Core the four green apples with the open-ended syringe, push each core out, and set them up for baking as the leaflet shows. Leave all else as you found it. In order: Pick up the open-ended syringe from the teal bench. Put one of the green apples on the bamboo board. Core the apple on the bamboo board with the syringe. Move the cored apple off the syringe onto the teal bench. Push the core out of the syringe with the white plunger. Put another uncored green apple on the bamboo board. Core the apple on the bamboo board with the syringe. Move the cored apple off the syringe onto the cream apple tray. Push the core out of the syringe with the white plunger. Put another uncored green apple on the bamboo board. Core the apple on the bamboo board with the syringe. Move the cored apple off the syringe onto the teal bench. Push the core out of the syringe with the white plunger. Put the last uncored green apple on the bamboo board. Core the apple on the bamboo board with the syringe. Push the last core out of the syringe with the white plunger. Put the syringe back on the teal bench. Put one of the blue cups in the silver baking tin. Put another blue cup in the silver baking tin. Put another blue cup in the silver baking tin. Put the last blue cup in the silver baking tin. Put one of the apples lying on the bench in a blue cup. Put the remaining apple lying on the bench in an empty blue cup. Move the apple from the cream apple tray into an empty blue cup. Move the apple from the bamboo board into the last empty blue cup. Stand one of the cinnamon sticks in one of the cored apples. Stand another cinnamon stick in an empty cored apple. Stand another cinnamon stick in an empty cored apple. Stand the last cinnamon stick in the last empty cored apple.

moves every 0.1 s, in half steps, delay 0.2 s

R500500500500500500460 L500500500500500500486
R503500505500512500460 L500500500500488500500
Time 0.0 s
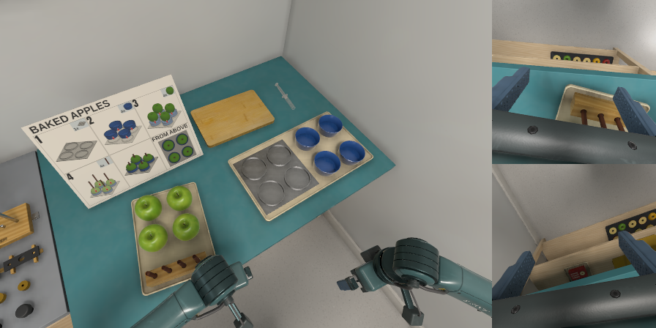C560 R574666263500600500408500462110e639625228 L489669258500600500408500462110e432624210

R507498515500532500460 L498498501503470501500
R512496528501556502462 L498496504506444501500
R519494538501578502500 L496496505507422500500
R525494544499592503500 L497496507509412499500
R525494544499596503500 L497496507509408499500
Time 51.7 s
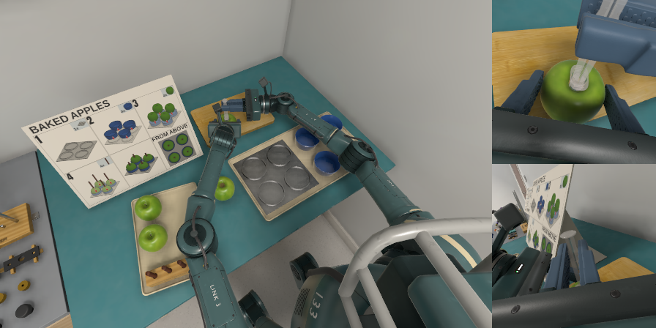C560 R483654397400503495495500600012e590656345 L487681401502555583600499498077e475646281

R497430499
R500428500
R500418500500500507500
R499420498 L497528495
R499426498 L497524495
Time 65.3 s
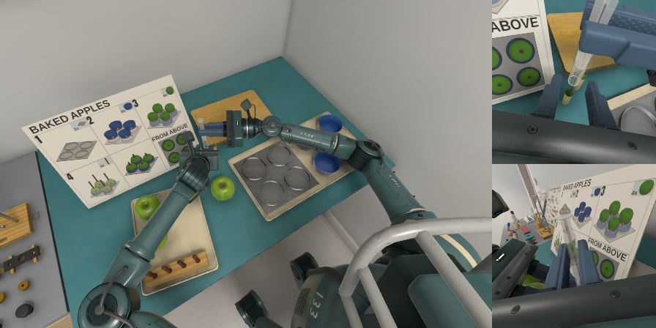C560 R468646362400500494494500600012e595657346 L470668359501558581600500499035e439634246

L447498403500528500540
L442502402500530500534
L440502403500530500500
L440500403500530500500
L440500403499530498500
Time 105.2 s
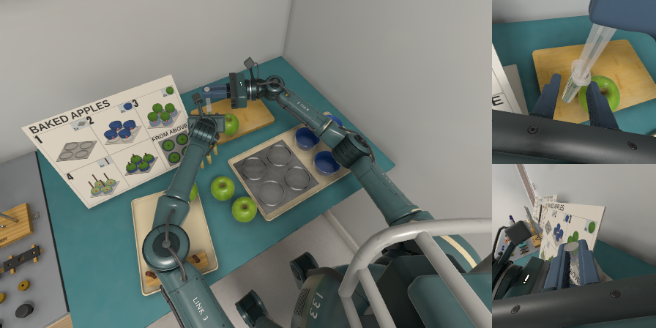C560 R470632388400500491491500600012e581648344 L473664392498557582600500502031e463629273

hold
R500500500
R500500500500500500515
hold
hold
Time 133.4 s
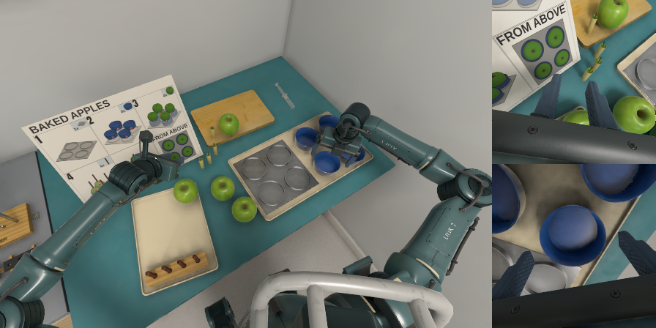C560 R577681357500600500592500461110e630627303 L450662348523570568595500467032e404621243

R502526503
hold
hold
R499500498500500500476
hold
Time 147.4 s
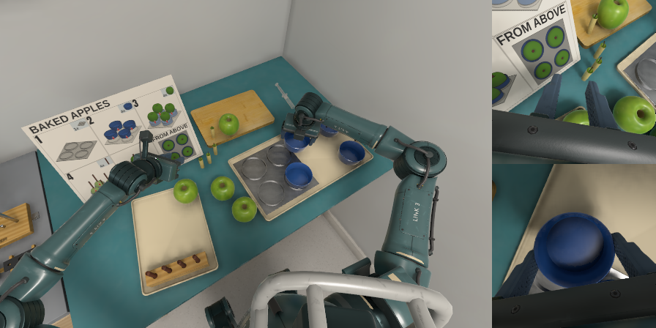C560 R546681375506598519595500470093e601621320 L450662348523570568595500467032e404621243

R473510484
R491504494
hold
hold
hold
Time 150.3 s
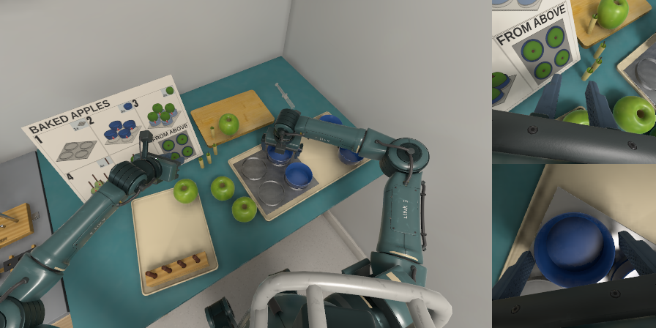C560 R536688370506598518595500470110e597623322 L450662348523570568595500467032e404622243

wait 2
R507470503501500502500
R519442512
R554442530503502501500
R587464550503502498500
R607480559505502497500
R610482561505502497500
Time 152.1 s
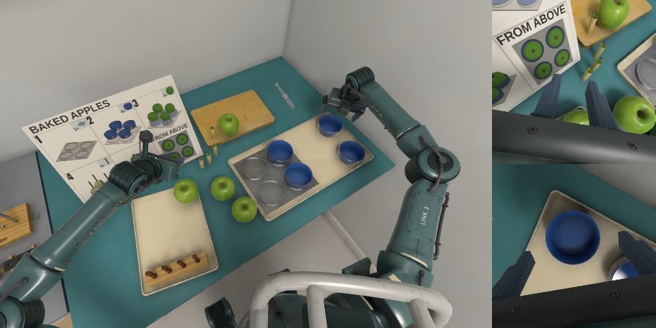C560 R590671401508596526594501467110e612624316 L450662348523570568595500467032e404622243

R498526504501500497500
R496550509
R496560509
R500556507
R502552503
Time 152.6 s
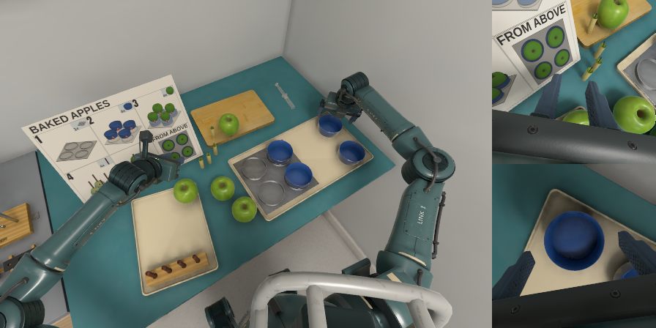C560 R589678402509596527594500467110e611625317 L450662348523570568595500467032e404622243

R502546503
R501528502
hold
hold
R500500500500502500476
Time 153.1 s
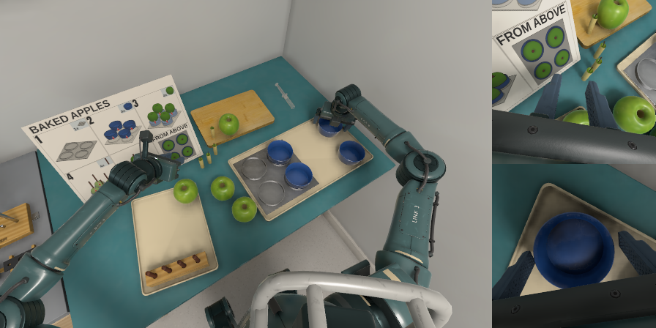C560 R589689403509596527594500467110e610630318 L450662348523570568595500467032e404622243

hold
hold
hold
hold
hold
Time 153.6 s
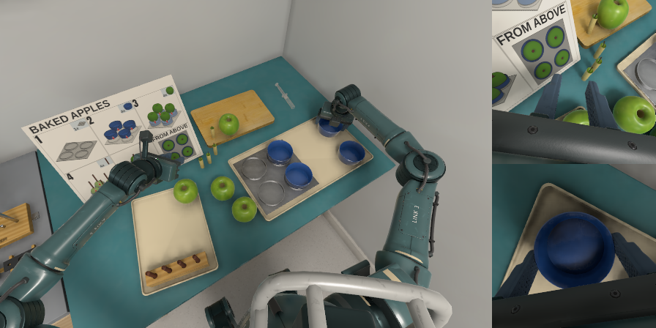C560 R589689403510596527594500466093e610630318 L450662348523570568595500467032e404622243

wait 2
R500470500
R496442498
R479426489
R459434479500498500500
R429456461e500468493
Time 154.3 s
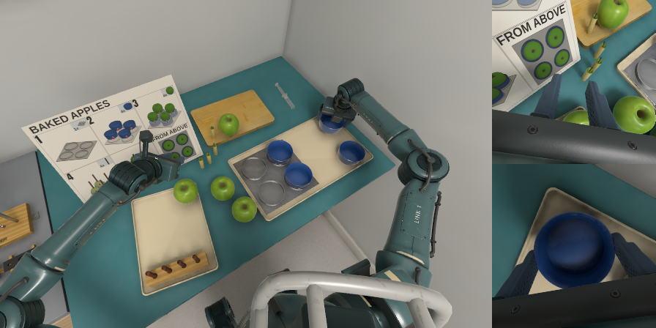C560 R587679402509596527594500466092e610627317 L450662348523570568595500467032e404622243

R408482446500498500500
R397496439
R397500439500498500500
R394500438498496501500
R393498437498496501500
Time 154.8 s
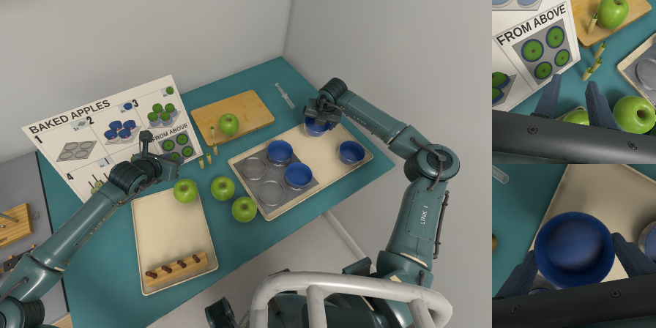C560 R567673389510596527595500468092e610622316 L450662348523570568595500467032e404622243

R393498437e458480512
R394500438500498500500e451476512
R394500438
R396498437498496501500
R397500439
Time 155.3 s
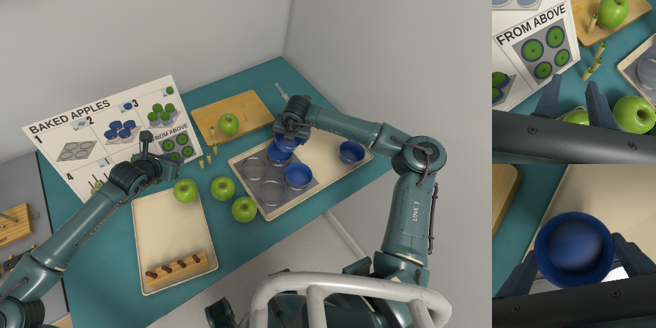C560 R540673372509596528595499470092e601617319 L450662348523570568595500467032e404622243

R401502442
R417514450498498501500
R439528462
R467542481
R488546491
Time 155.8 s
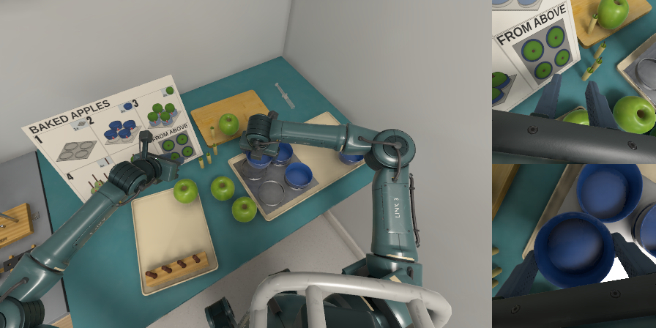C560 R514676356509596527596499472092e581615322 L450662348523570568595500467032e404622243

R499530498
R500512500
hold
hold
hold
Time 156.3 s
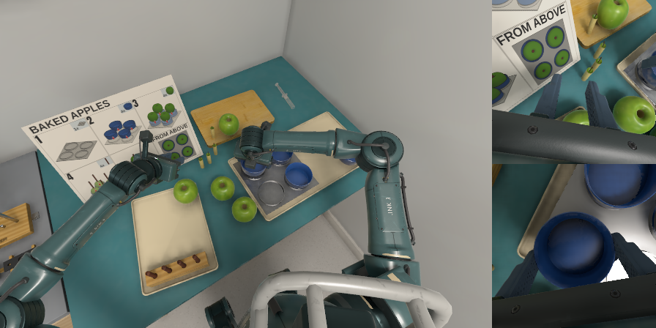C560 R512683355509596527596499472092e580618323 L450662348523570568595500467032e404622243

R503502501501500502500
R504506502
R504508502
R501510502
R500510500
R500510500
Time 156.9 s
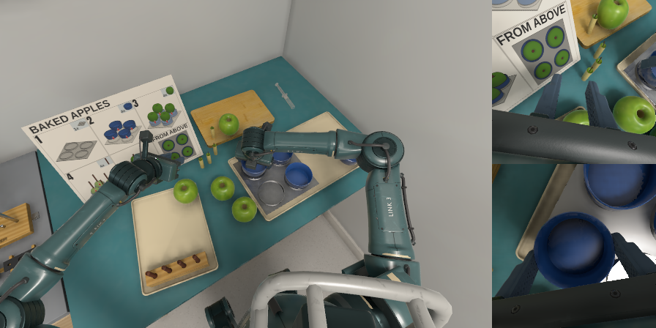C560 R513684356508596527596500472092e581619324 L450662348523570568595500467032e404622243

R500510500
R500510500
R500510500
R499510498
R499510498e497496499
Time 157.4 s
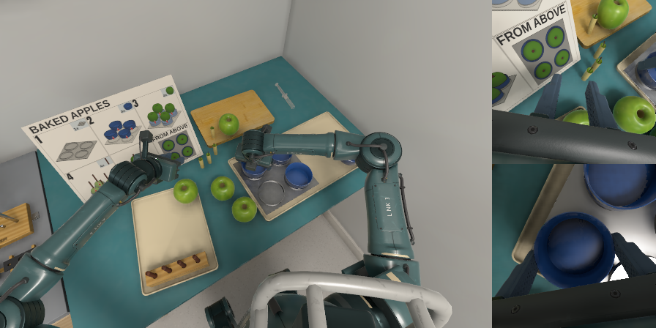C560 R513687356508596527596500472092e580621324 L450662348523570568595500467032e404622243

R500508500
R500500500e503504501
hold
hold
hold
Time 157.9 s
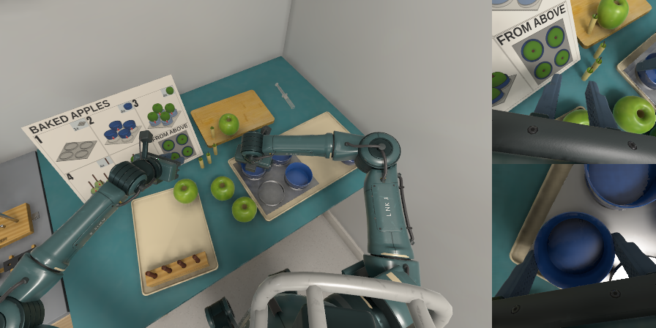C560 R513688356508596527596500472092e580620324 L450662348523570568595500467032e404622243

hold
hold
R501500502500500500518
hold
hold
hold
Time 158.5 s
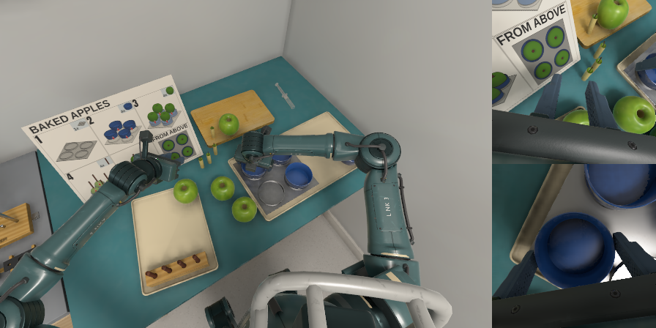C560 R513688356508596527596500472101e580621324 L450662348523570568595500467032e404622243

hold
hold
R503470501
R513444502
R545440505498500501500
R582458511496500500500
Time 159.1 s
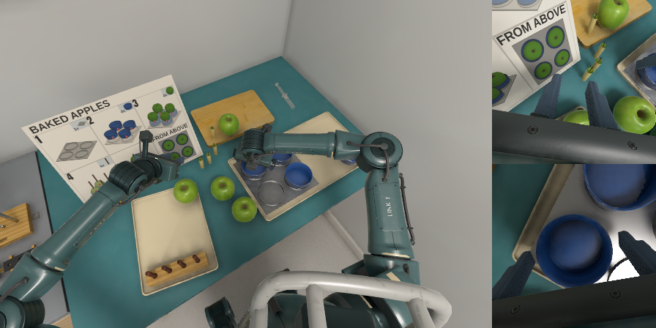C560 R513684356508596527596500472110e581620324 L450662348523570568595500467032e404622243

R607476517494500501500
R614486517494500501500
R615492516494500501500
R615492516494502501500e587510463
R615492516494502501500
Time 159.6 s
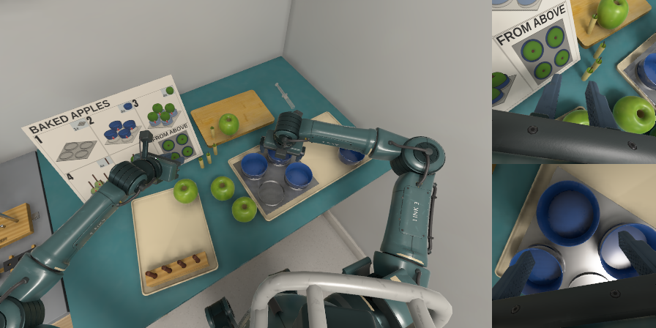C560 R537676359506597523596500472110e601618319 L450662348523570568594500467032e404622243

R615492516493500500500
R617492515493500500500
R617492515494502501500
R614492514494502501500
R615492516493500500500
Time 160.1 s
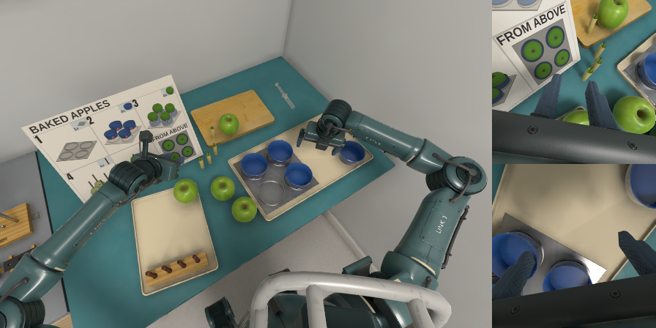C560 R568674364504598517596501472110e622623309 L450662348523570568594500467032e404622243

R613492515493500500500e536512466
R607492514494502501500e529508470
R588494509494502501500
R565496507
R535498504
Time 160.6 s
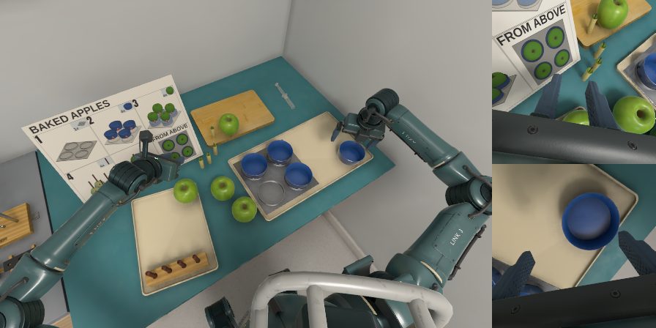C560 R597671368502599511596501471110e634627299 L450661348523570568595500467032e404621243

hold
hold
hold
hold
R497526499
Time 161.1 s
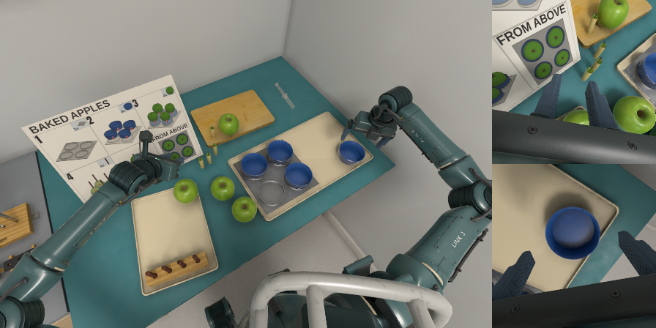C560 R603671369503599510596500471110e635629297 L450662348523570568595500467032e404622243

R493550497
R496560500497500499500
R497556502
R499552503500500500500
R502548503
